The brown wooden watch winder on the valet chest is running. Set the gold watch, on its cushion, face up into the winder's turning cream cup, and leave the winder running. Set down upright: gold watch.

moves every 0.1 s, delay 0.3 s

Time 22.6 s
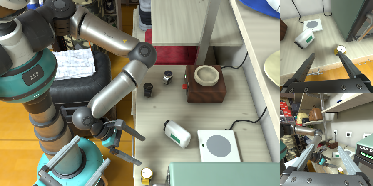C552 R473646322556507583581519444080e389673305 L502709350572568488484500401080e504651406

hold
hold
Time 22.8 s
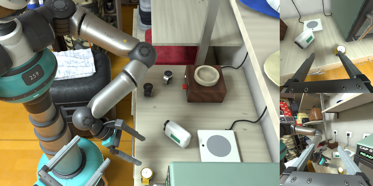C552 R473646322556507583581519444080e389673305 L502709351572568488484500401080e504651406

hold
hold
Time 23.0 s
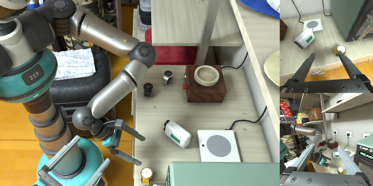C552 R473646322556507583581519444080e389673305 L502709351572568488484500401080e504651406

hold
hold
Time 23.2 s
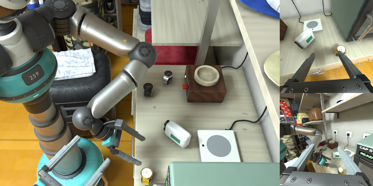C552 R473646322556507583581519444080e389673305 L502709351572568488484500401080e504651406

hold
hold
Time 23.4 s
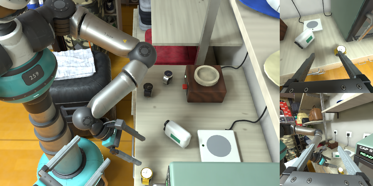C552 R473646322556507583581519444080e389673305 L502709351572568488484500401080e504651406

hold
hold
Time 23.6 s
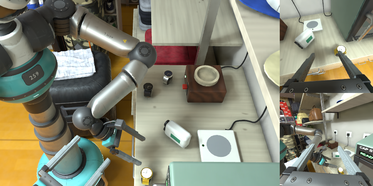C552 R473646322556507583581519444080e389673305 L502709350572568488484500401080e504651406

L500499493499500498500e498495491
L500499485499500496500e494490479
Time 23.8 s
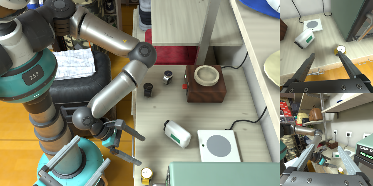C552 R473646322556507583581519444080e389673305 L502709350572568488484500401080e504651406

L501500475499500494500e489488469
L502503469499499492500e484488463
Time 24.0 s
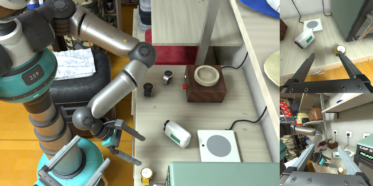C552 R473646322556507583581519444080e389673305 L502709351572568488484500401080e504651406

L505512471499499493500e481493465
L508521476499500495496e483501475
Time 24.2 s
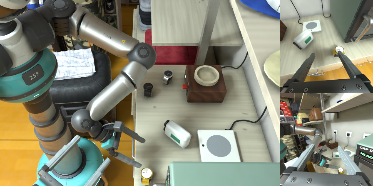C552 R473646322556507583580519444080e389673305 L502709347574566488484500401080e503649402

L510525486
L510524494
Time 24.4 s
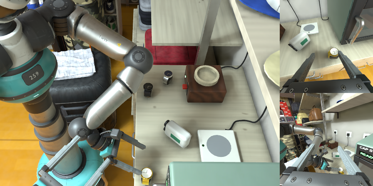C552 R473646322556507583580519444080e389673305 L503709341578561488484500401080e499647394

L508518499
L506512500
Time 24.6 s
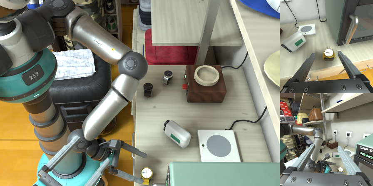C552 R473646322556507583581519444080e389673305 L505714335581558488485500401076e495647388

L503507500
hold
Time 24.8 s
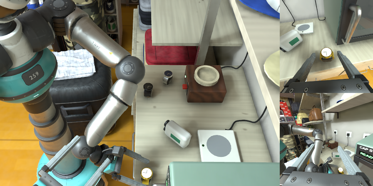C552 R473646322556507583580519444080e389673305 L507719334581557487485500401076e494649387

hold
L500500500500500500492
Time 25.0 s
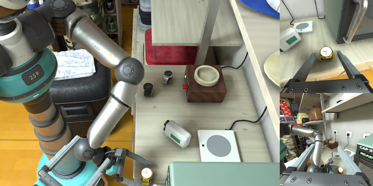C552 R473646322556507583580519444080e389673305 L508722334581558487484500401076e493651388

L500499500
hold
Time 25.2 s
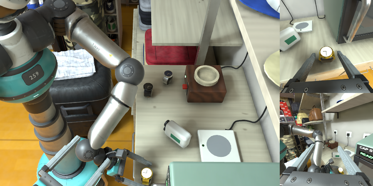C552 R473646322556507583580519444080e389673305 L508722334581558487484500401076e493651388

hold
hold
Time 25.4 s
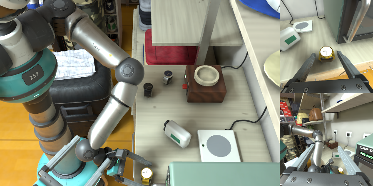C552 R473646322556507583580519444080e389673305 L508722334581558487484500401076e493651388

L500500500500500500492
L500500500500500500492
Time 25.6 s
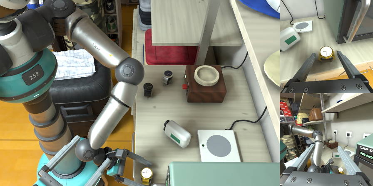C552 R473646322556507583580519444080e389673305 L508722334581557487484500401076e493651388

L500500500500500500492
L500501500500500500492
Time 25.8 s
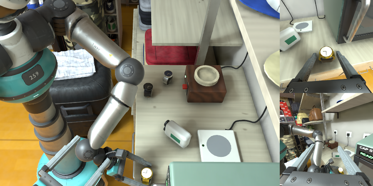C552 R473646322556507583581519444080e389673305 L508722334581558487484500401068e493651388

L500501500500500500492
hold
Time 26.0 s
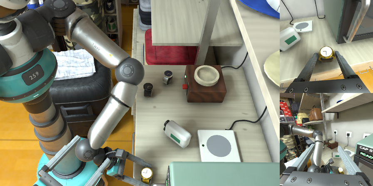C552 R473646322556507583581519444080e389673305 L508722334581558487484500401060e493651388

hold
L500501500500500500492
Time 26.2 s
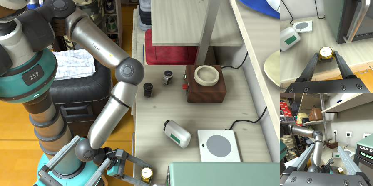C552 R473646322556507583581519444080e389673305 L508722334581557487484500401055e493651388

hold
hold
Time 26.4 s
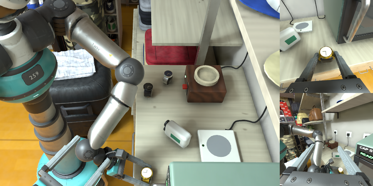C552 R473646322556507583581519444080e389673305 L508722334581557487484500401055e493651388

hold
hold
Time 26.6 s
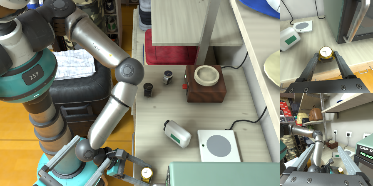C552 R473646322556507583581519444080e389673305 L508722334581557487484500401055e493651388

hold
L500493500
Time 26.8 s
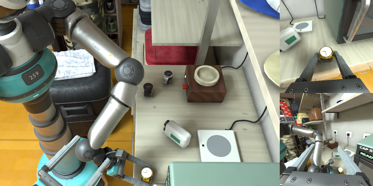C552 R473646322556507583581519444080e389673305 L508722334581557487484500401055e493651388

L501483502
L506471507
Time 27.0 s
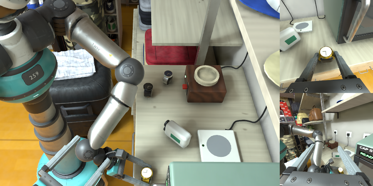C552 R473646322556507583581519444080e389673305 L508722334581557487484500401055e493651388

L509464514
L515463523500498500500
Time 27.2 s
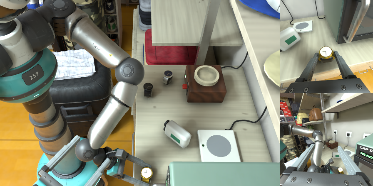C552 R473646322556507583581519444080e389673305 L508721334581558487484500401055e494651388

L521466532500496500500e520472528
L525471539500494499500
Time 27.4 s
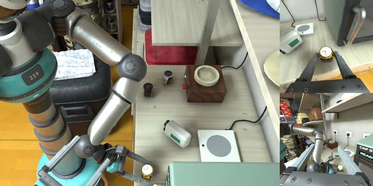C552 R473646322556507583581519444080e389673305 L509716335581558487484500401055e496647390

L527477543501493499500
L528483545501493500500
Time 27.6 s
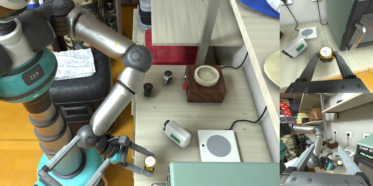C552 R473646322556507583581519444080e389673305 L512708340581558488485500401055e501642395

L528485546500493500500
L528487546500493500500e508486545
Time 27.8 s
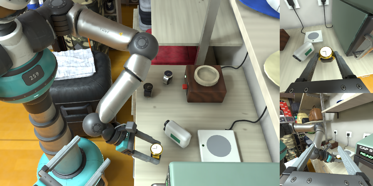C552 R473646322556507583581519444080e389673305 L518701348581557491489499401055e505636402

L528489546500493500500e505488546
L529490545500494499500e502489547
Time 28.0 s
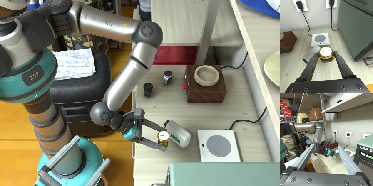C552 R473646322556507583581519444080e389673305 L524697358582558495494500400055e508633411

L529490546500493499500
L528491546500493500500
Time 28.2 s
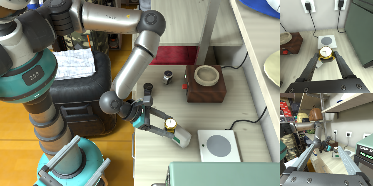C552 R473646322556507583581519444080e389673305 L530695368582558499499500400055e510630421

L528492546500493500500
L529493547501493499500
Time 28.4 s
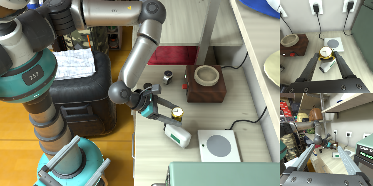C552 R473646322556507583581519444080e389673305 L536692377582558503504500400055e511628432

L529495547501494499500e487500541
L529497547500494500500e484504540
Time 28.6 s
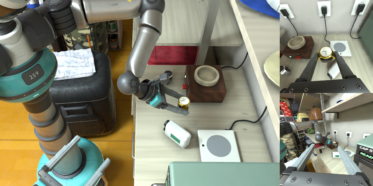C552 R473646322556507583581519444080e389673305 L543691387581558507509500400055e510627442

L529497547500494500500e483509537
L528501547500494500500
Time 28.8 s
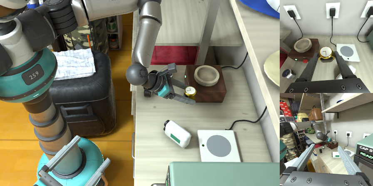C552 R473646322556507583581519444080e389673305 L549689398581557512514500401055e508627452

L528503545500495499500
L525507541
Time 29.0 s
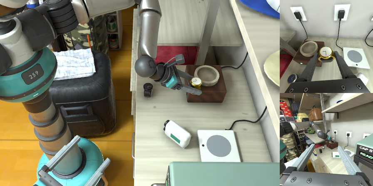C552 R473646322556507583581519444080e389673305 L556688408580557515519500402055e505627461

L522508534
L516508525
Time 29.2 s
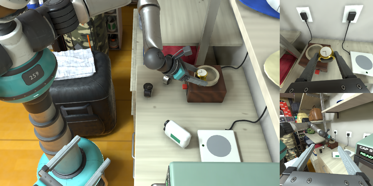C552 R473646322556507583581519444080e389673305 L562688418579558519523500403055e501629468

L510507516
L504503507
